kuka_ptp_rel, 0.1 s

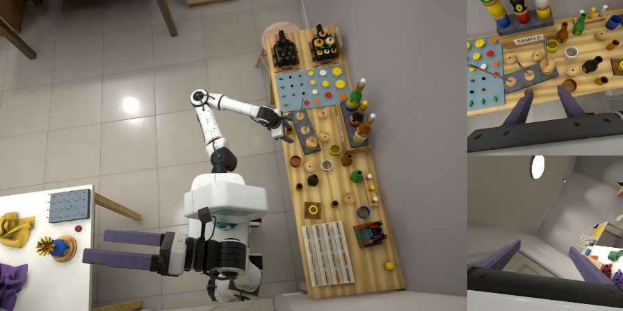R joints 157 -3 -15 29 10 70 -120, -106 -147 1023, -97 8 24, -20 36 -91, 128. L joints 102 114 -95 138 -101 75 28, 335 438 154, 43 3 -90, 6 -100 0, 64. Torso joints 308. Base. Camera 224 -209 1694, -10 33 -94, 99 0 -10

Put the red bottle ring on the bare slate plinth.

L: PTP_REL {A1 -0.82, A2 -0.59, A3 -1.48, A4 -0.23, A5 0.06, A6 -2.54, A7 -3.48}
